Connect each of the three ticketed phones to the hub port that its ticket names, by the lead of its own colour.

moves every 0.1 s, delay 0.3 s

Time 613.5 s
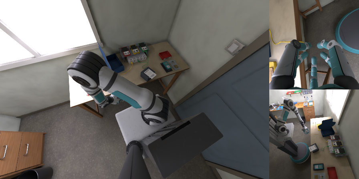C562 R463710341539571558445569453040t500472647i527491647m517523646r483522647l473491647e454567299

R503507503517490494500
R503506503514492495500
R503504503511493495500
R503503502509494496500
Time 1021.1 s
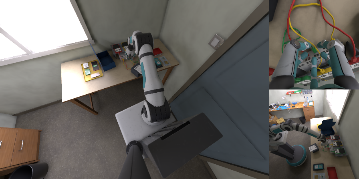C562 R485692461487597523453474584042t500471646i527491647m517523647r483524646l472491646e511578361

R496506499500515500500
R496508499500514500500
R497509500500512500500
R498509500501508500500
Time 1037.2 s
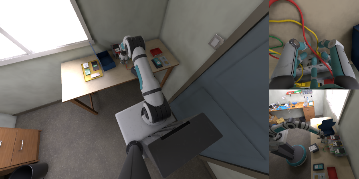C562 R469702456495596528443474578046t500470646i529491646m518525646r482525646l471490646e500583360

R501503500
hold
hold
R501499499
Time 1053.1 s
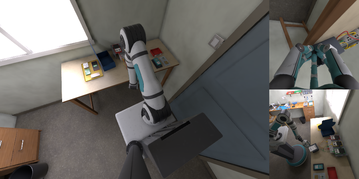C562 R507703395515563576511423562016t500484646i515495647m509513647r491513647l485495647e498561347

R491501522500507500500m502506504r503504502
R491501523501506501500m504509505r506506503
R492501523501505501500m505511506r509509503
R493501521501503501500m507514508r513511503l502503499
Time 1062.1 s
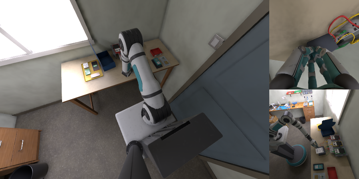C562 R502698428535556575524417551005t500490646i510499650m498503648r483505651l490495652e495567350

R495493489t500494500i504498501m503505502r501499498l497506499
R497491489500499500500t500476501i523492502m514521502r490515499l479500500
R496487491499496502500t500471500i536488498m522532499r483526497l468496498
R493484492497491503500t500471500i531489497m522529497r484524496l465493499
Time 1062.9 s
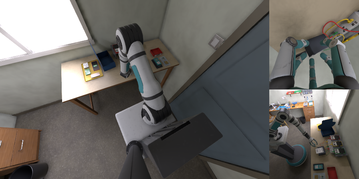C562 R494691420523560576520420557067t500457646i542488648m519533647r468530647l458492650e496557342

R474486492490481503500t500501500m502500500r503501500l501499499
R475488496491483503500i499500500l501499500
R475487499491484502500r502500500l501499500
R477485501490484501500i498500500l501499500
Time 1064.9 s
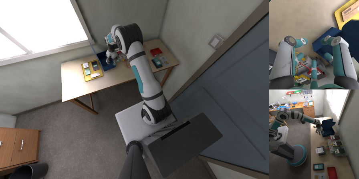C562 R441674428489599508456488589071t500457647i542487647m526535646r474535647l459487647e492563345

R488507505498498496500
R491507504498498497500
R493506503499498497500
R495506501499499498500
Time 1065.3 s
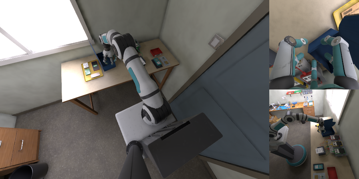C562 R434678431497600502452497588071t500457647i542487647m526535646r474535647l459487647e486575350

hold
R500500499500500500500
hold
hold
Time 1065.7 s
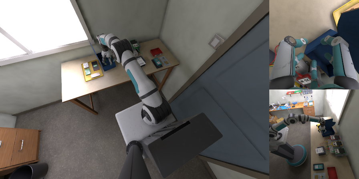C562 R431680432500600500450500587071t500457647i542487647m526535646r474535647l459487647e484581351

R501507500t500503500i498500500m499499500r501499500l503501500
R501515500t500506500i494501500m497496500r503496500l506502500
R501518500t500506500m495494500r505493500
R501517501t500507500i494502500m496496500r507491500l506502500
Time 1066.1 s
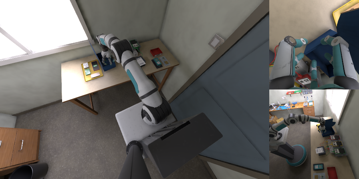C562 R431681432500600500450500587070t500458647i541487647m526534646r474535647l460487647e483583352

R501515500t500508500i493502500m496495500r507490500l508503500
R501512500t500510500i491503500m495494500r507490500l510503500
R500510501t500510500i490504500m494492501r507490500l511504500
R500509501t500511499i489504499m493490500r507490499l511504499
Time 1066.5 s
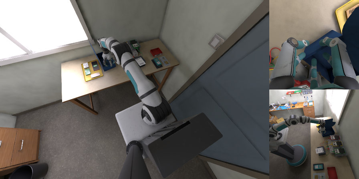C562 R431688433500600500450500587055t500465647i535488647m521530646r479528647l466489647e482586353

R501506500t500511500i488504500m493490500r507490500l512504500
R501501500t500506500i488504500m493490500r504495500l506502500
Rt500505500i495502500m496495500r500501500l506502500
Rt500504500i494503499m496495500l506503499
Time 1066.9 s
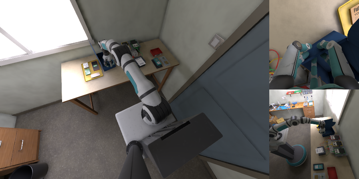C562 R430693433500600500450500587027t500479647i523493647m514519647r488516647l479493647e482591354

Rt500503499i495503497m497496497r504494497l506503497
Rt500505497i490505495m495491494r508489495l510505494
Rt500507495i486506492m492487491r511485492l514506491
Rt500508495i485507491m491486491r510484491l514507491
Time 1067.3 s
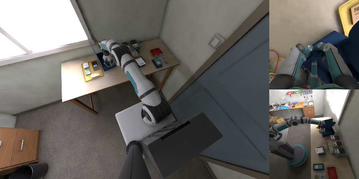C562 R430693433500600500450500587020t500485647i517493648m510516648r489517647l484493648e482591354

hold
Rt500503498i491507494m494490494r506489493l509507494
Rt500497502i499504499m499497499r501496498l501504499
R503499496
R508499489500501500500t500498501
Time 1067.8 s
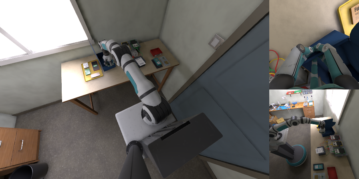C562 R430693433500600500450500587011t500489644i512492646m508513646r493513646l488492646e482591354

R513498482l502505498
R516498478500502500500
R516498476500502500500
R516499476500502500500
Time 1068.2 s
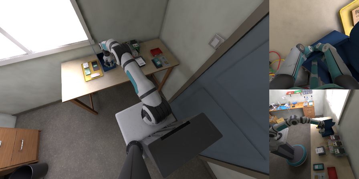C562 R433693429500600500451500587014t500487645i513492646m509514646r492514647l487492646e483584352

R516499476500502500500
R517499476499503500500
R516499476
R516499476500502500500
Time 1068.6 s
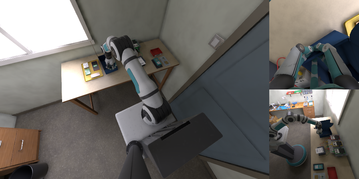C562 R439693419500600501454499589014t500487645i513492646m509514646r492514647l487492646e485573348

R516499476500503500500
R515498476500504500500
R514498476500505500500
R512499474499507500500
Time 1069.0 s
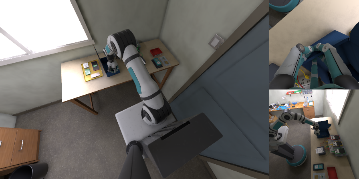C562 R446693409500600500457500590014t500487645i513492646m509514646r492514647l487492646e488564344

R511499473499509500500
R509499473500510500500
R509499474500511500500
R509499476500511500500
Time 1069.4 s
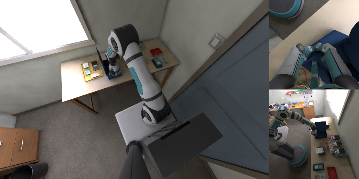C562 R450693398500600500467500594014t500487645i513492646m509514646r492514647l487492646e490557339

R507499481499508500500
R504499489499504500500
hold
hold
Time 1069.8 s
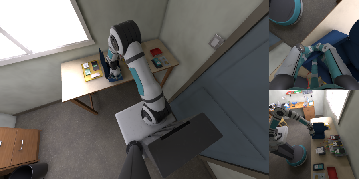C562 R453693389500600501480499598014t500487645i513492646m509514646r492514647l487492646e491553335

R498499496500504500500
R496498492500509500500
R495498489500512500500
R495499489500513500500
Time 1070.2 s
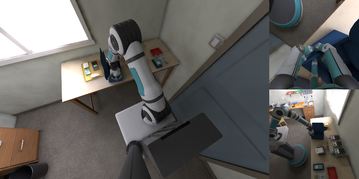C562 R453693387500600500484500599014t500487645i513492646m509514646r492514647l487492646e491552334

R494499489500513500500
R494499489500513500500
R495499491500513500500
R495499493500513500500
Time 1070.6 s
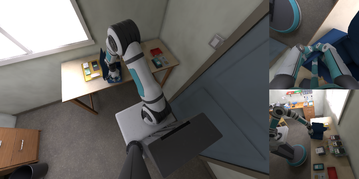C562 R450693382500600500503500600015t500487645i513491646m509513646r493515647l487493646e490551332

R494499495500513500500m498497498
R494499496500513500500
R495499497500513500500
R495499498500514501500
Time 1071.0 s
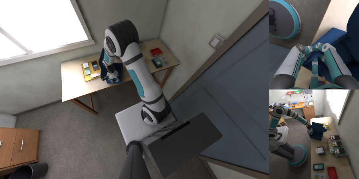C562 R448693379500600500520500598015t500487645i513491646m509513646r493515647l487493646e488551331

R495499499500514501500
R495499500500513500500
R495499501500513500500
R495499501500513500500
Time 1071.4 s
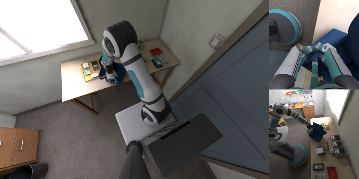C562 R444693379500600500541500591015t500487645i513491646m509514646r493515647l487493646e487551330

R496499501500513500500
R496499502500513500500
R497498504500513501500
R497498504500513501500
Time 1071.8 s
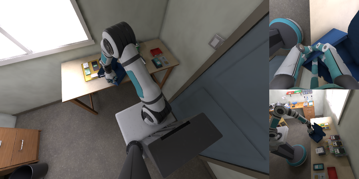C562 R442693379501600500558500582015t500487645i513491646m509514646r493515647l487493646e486552330

R499499505500513500500
R499499505500513500500
R500499507500513500500
R500499507500513500500
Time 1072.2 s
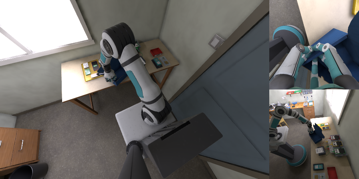C562 R440693381500600500573500569015t500487645i513491646m509514646r493515647l487493646e485554331

R501499508500513500500
R502499509501513500500
R504499511500513500500
R505499513500513500500
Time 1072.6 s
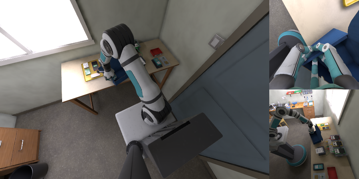C562 R440693384500600500585500553015t500486645i513491646m509514646r493515647l487493646e485555333

R507499515500512500500
R509499515500510500500
R507498510501506501500
hold
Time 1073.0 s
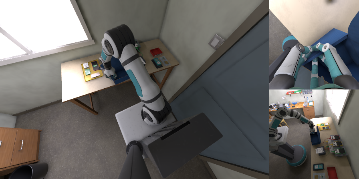C562 R441693390501600500593500536015t500486645i513491646m509514646r493515647l487493646e486557335

R502499499500500500500
R501499499
R501499500
R502499500
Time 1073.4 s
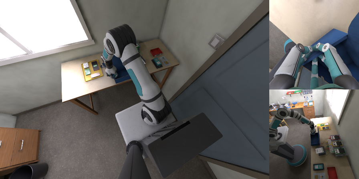C562 R443693392500600500595500531015t500486645i513491646m509514646r493515647l487493646e486557336

R505499502
R509499504
R509499506
R506499507500501500500
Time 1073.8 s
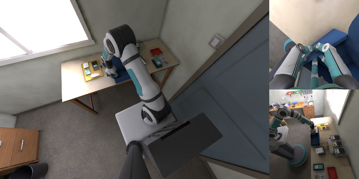C562 R443693393500600500595500532015t500486645i513491646m509514646r493515647l487493646e486557336

R504499508
R503499508500501500500
R503498509
R503498508
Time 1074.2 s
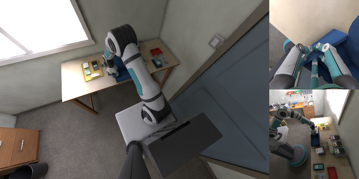C562 R446693396500600500595500531015t500486645i513491646m509514646r492514647l487493646e488558338

R502499505
hold
hold
hold
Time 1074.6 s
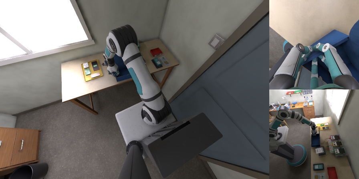C562 R446693399500600500595500530015t500486645i513492646m509514646r492514647l487492646e488559339

R500499502
R499499504
R499499506
R499499506
R499499506500499500500
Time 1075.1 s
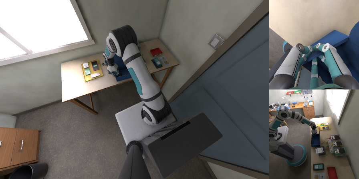C562 R446693400500600500595500530015t500486645i513492646m509514646r492514647l487492646e488560340

R499499505
hold
hold
hold
